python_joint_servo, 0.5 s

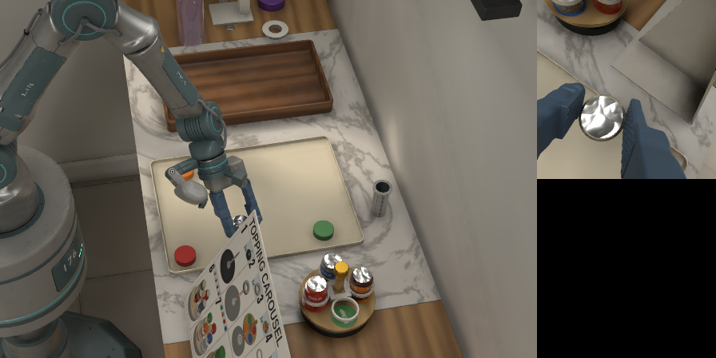R joints -24 29 127 -71 31 -47, 509 82 108, 37 -37 -85, -69 -72 1, 45. Torso joints 246. Base. Camera 806 -996 1589, -13 63 -76, 97 23 3
arm.servo_j([-0.423, 0.508, 2.216, -1.241, 0.544, -0.824])
arm.gripper.move(0.045)
torso.move(0.246)
base.move(0.000, 0.000, 0.000)

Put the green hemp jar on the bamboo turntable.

arm.servo_j([-0.407, 0.265, 2.125, -0.837, 0.717, -1.320])
arm.gripper.move(0.039)
